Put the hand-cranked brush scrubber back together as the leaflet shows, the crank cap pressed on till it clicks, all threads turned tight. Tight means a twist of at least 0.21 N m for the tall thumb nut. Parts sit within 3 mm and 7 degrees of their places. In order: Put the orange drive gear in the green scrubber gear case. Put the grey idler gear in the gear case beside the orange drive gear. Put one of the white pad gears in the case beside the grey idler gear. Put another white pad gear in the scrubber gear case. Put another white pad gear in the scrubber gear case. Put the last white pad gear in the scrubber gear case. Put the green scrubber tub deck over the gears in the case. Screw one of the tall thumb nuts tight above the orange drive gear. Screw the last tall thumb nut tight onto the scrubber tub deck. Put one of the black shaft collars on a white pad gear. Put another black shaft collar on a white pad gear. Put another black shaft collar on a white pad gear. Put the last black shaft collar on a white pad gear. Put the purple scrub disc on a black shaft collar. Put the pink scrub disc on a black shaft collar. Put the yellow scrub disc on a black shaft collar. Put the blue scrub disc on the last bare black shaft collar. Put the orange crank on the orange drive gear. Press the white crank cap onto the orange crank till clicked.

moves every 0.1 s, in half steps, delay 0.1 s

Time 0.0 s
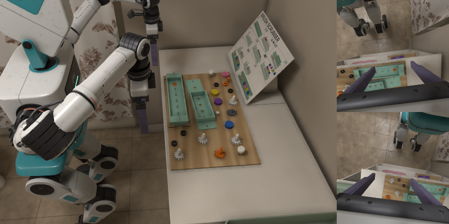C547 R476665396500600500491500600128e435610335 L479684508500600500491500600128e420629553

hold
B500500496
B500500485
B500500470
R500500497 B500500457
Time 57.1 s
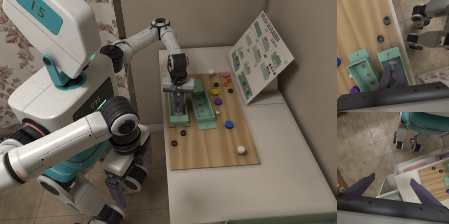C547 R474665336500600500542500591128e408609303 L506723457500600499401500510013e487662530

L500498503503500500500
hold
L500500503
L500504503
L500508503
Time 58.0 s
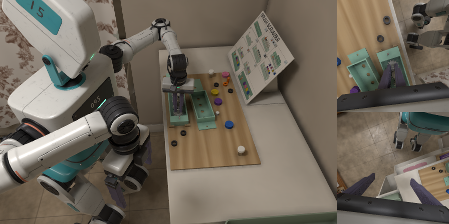C547 R474665336500600500542500591128e408609303 L506723457500600500401500511013e488662530

hold
hold
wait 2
L501500502501500502513
L500502503
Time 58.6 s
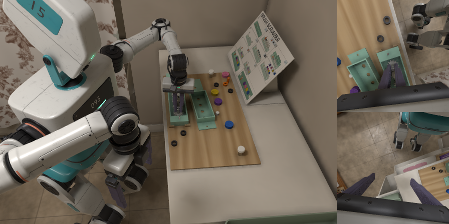C547 R474665336500600500542500591128e408609303 L506723457500600500401500511013e488662530

hold
hold
hold
hold
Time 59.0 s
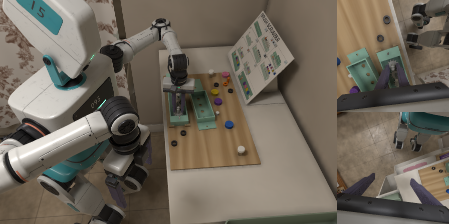C547 R474665336500600500542500591128e408609303 L506723458499600500401499510026e488662530

hold
hold
L500476500
L500454500
L502446499499500498500
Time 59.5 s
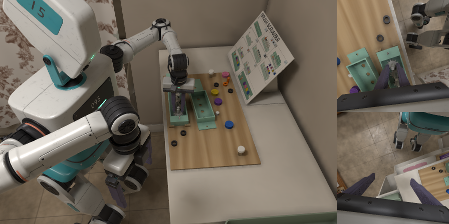C547 R474665336500600500542500591128e408609303 L506719458499600501401499511026e488661529

L504452502500498500500
L520472511500494500500
L538490523500490500540
L562500539500484500540
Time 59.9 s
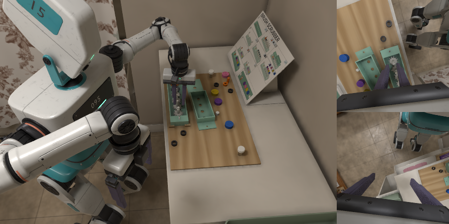C547 R474665336500600500542500591128e408609303 L509711459500600500400500508026e488660530

L581500549502478499540
L587500552502476499540
L581502551502478499540
L560506538502484499537
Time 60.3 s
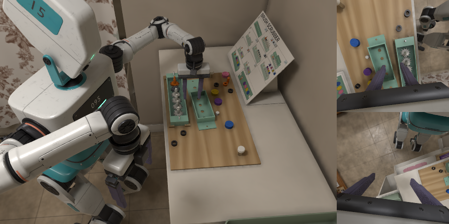C547 R474665336500600500542500591128e408609303 L526711469499600500400500491074e487660531

L538512523502490499500
L518512508
L505508503
L500504500
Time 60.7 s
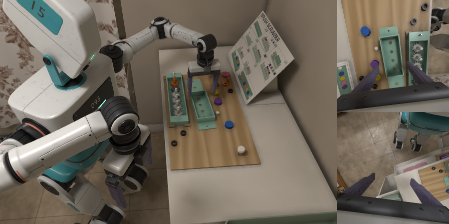C547 R474665336500600500542500591128e408609303 L533713474499600501401500485100e487661530

hold
hold
L497508500499500498500
L496518501
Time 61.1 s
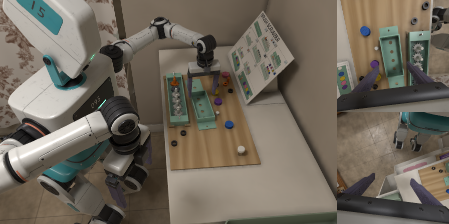C547 R474665336500600500542500591128e408609303 L533714473500600501401500485100e486661531

L497530503
L498540501
L500546500
L500544500
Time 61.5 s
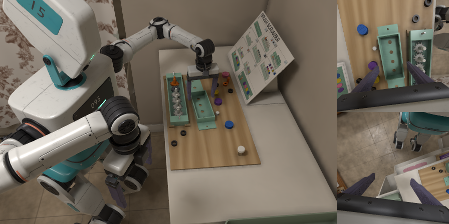C547 R474665336500600500542500591128e408609303 L532721474500600500401500485100e485662532

L500532500
L500522500498500501460
L500512500498500501460
L500504500500500500460
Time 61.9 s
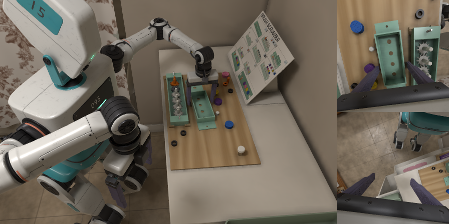C547 R474665336500600500542500591128e408609303 L532728474500600500401500485100e485663532

hold
L500498500
L500498500500500500460
L500498500500500500490
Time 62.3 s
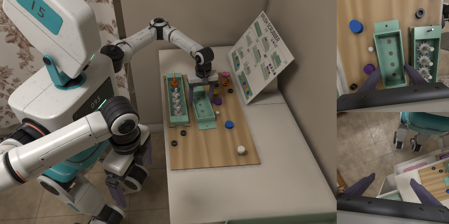C547 R474665336500600500542500591128e408609303 L532728474500600500401500485080e485663532

L500498500500500500490
L500498500500500500490
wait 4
L500476500
L496450501
L480426501
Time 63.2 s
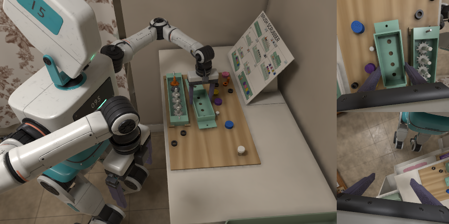C547 R474665336500600500542500591128e408609303 L532723474500600500401500485080e485662532

L461414507500502500500
L435436514500506500500
L414470516500508500500
L408492519500508500500
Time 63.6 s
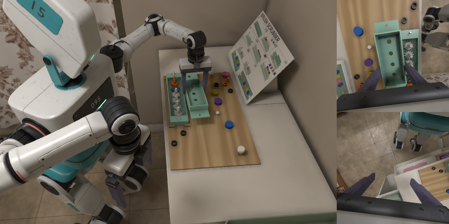C547 R474665336500600500542500591128e408609303 L521710476501600500401501488080e480659535

L414498516500506503500
L435500511500504503500
L461502507
L481508503e487502506
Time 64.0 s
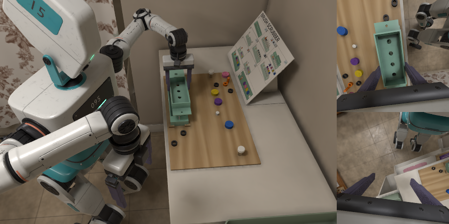C547 R474665336500600500542500591128e408609303 L505709479501600500400501492080e465655542

L496512501e497506503
L500508500
hold
hold
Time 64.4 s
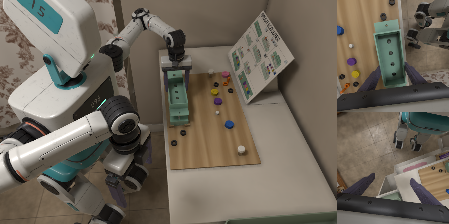C547 R474665336500600500542500591128e408609303 L504711479500600500400500492080e465656543

L500498500500502500500
hold
L500500500500500500500
hold
L501504502
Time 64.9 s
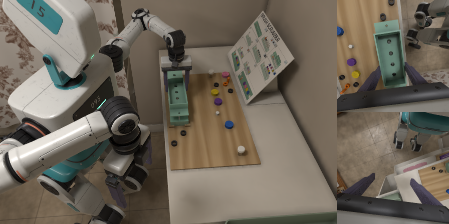C547 R474665336500600500542500591128e408609303 L504711479500600500400500493080e465656543

L501508502
L500508500
L500508500
L500510500
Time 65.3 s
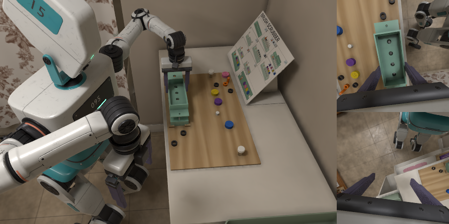C547 R474665336500600500542500591128e408609303 L504713480500600500400500493080e464656543

L500510500
L500510500
L500510500
L500508500
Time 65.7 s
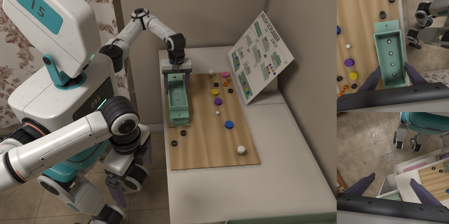C547 R474665336500600500542500591128e408609303 L504716480500600500400500493080e464656543

L500508500
L500510500
L500510500
L500510500
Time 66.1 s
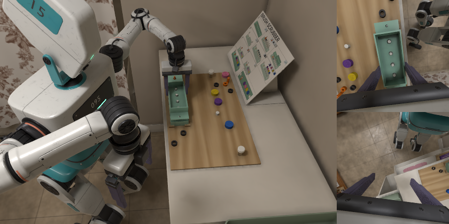C547 R474665336500600500542500591128e408609303 L504718480500600500400500493080e464656543

L500510500
L499508498
L500508500
hold
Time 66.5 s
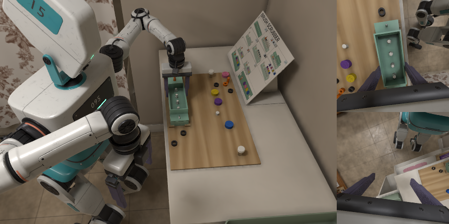C547 R474665336500600500542500591128e408609303 L504720480500600500400500493080e464656543

L500502500
hold
hold
L500500500500500500500
hold
hold
hold
L500500500500500500514
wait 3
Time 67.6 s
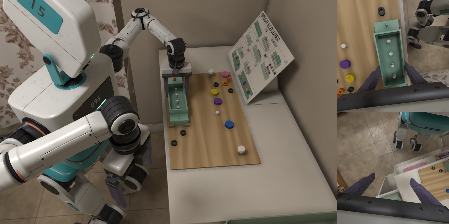C547 R474665336500600500542500591128e408609303 L504720480500600500400500493080e464656543

hold
hold
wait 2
L500478500
L500458500
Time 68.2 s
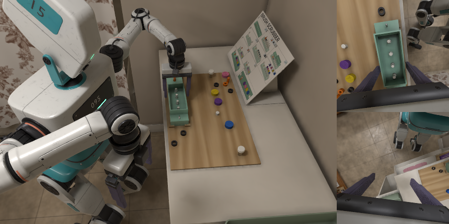C547 R474665336500600500542500591128e408609303 L504720480500600500400500493094e464656543

L500460500
L501472502500498500500
L512486511500490500500
L525496523500476500460
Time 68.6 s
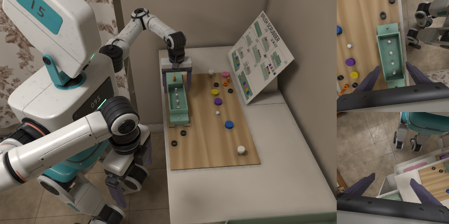C547 R474665336500600500542500591128e408609303 L504713480500600500400500492094e464656543

L545500543500456500460
L562500560500438500460
L571500571500428500500
L575500575502426499460
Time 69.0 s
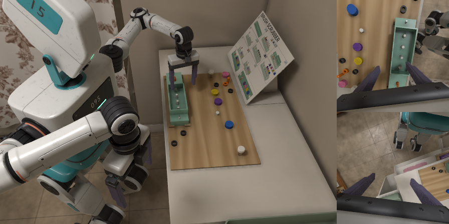C547 R474665336500600500542500591128e408609303 L516712490499600499411499455080e463655543

L577500577502424499477
L577500577502424499500
L578500575502424499500
L578500575503424497500
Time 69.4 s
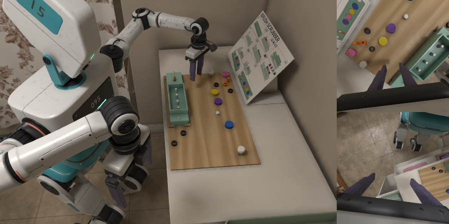C547 R474665336500600500542500591128e408609303 L532712507499600499449499414046e468656541

L574504574503428497500
L569508568502432499500
L553516552502448499500
L534522534503468497500
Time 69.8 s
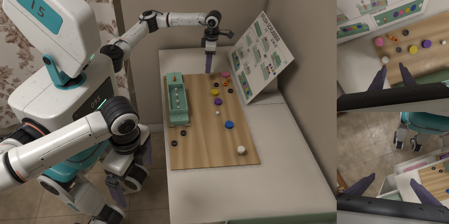C547 R474665336500600500542500591128e408609303 L548713522499600499500499400046e476658537

L519516516503484497500
L505508503
L502506499
hold
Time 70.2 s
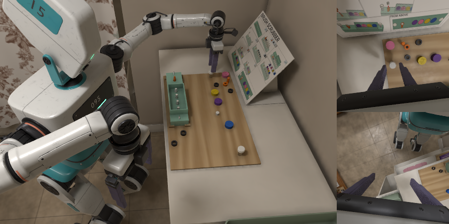C547 R474665336500600500542500591128e408609303 L551716525500600500511500401046e477659537

hold
hold
L498510501500502500500
L500522503500504500500
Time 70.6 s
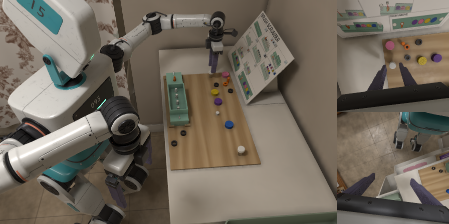C547 R474665336500600500542500591128e408609303 L551717525500600500510500400046e477659537

L500526500
L500522500500500500460
L500512500500500500460
L500504500500500500460
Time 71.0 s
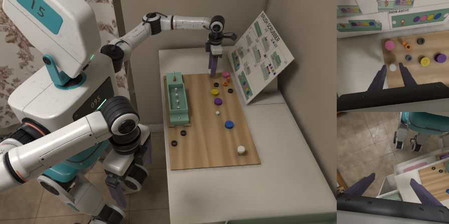C547 R474665336500600500542500591128e408609303 L551722525500600500509500400046e477659537

hold
L500500500500500500464
hold
hold
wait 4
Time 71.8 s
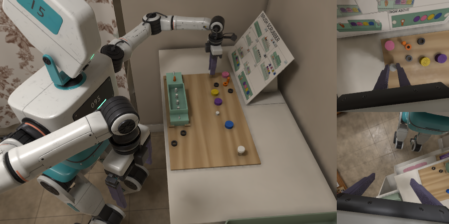C547 R474665336500600500542500591128e408609303 L551722525500600500509500400027e477659537

L492478499500488500500
L480452499500474500500
L463430497500454500500
L449424496500434500500
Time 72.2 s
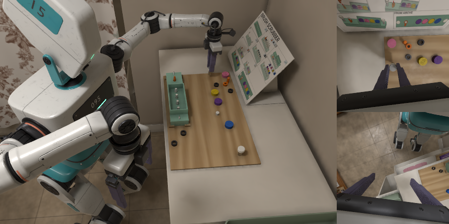C547 R474665336500600500542500591128e408609303 L548715525500600500522500403027e475658538

L442448497500424500500e459490520
L441480496498422501500e454496521
L441496496498422501500
L439500497498422501500
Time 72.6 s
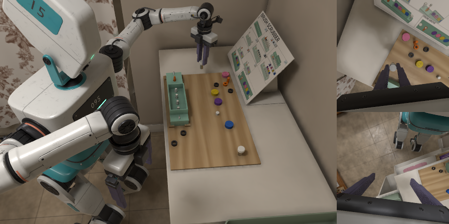C547 R474665336500600500542500591128e408609303 L534706524501600501576499435027e463655543

L438502495498420501500
L441500496498420501500
L441500496498422501500
L439500497498422501500e447494506
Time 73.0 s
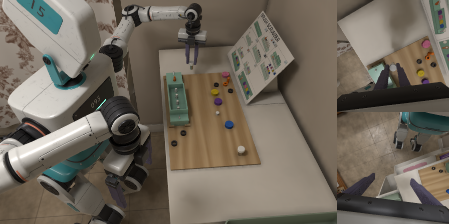C547 R474665336500600500542500591128e408609303 L521706523501600501599499490027e450653546

L441500496498420501500e444502506
L441500496498420501500
L441500496498422501500
L446502496498428501500
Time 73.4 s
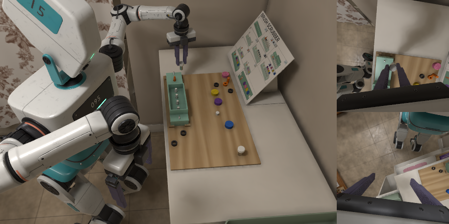C547 R474665336500600500542500591128e408609303 L507706523501600501588499548027e437652547

L459506496498446501500e458476494
L473510499498466501500e471476494
L487508500498484501500
L497508500
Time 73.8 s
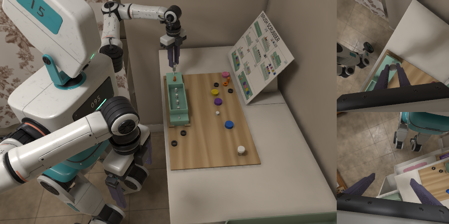C547 R474665336500600500542500591128e408609303 L501708522500600500570500571027e430648546

L500506500
hold
hold
L500502500500498500500
L500504500501494502500
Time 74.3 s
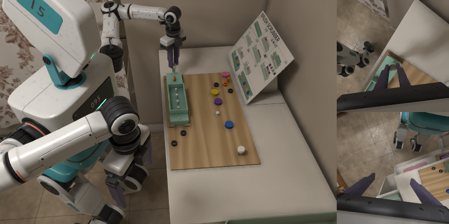C547 R474665336500600500542500591128e408609303 L501709522500600500570500571027e430648546

L498508501501492502500
L498510501502494499500
L500510500
L500508500
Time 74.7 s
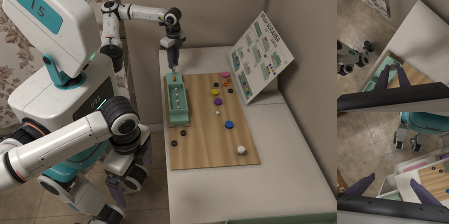C547 R474665336500600500542500591128e408609303 L501710522500600501567500574027e430648546

L500508500498500501500
L500510500
L500510500
L500510500
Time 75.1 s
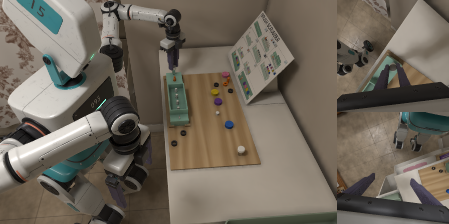C547 R474665336500600500542500591128e408609303 L501712522500600500567500574027e430648546

L500510500
L500500500
hold
hold
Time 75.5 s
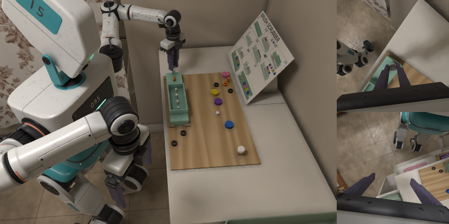C547 R474665336500600500542500591128e408609303 L501713522500600500567500574026e429648546

hold
hold
hold
L502500499500544500500
L502500499500588500500
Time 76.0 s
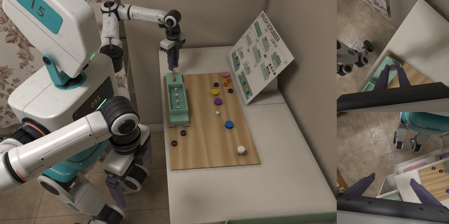C547 R474665336500600500542500591128e408609303 L501713522500600500570500572026e430648546

L502500499500604500500e504512502
L502500499500606500500
L500500500500606500500e501512502
L499500498500604500500
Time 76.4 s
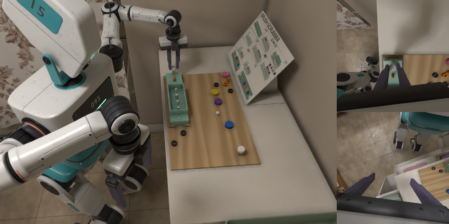C547 R474665336500600500542500591128e408609303 L501713522500600500600500501026e430650546

L499500498500604500500e503510500
L500500500500606500500
L500500500498606501500
L500500500498606501500e501508502
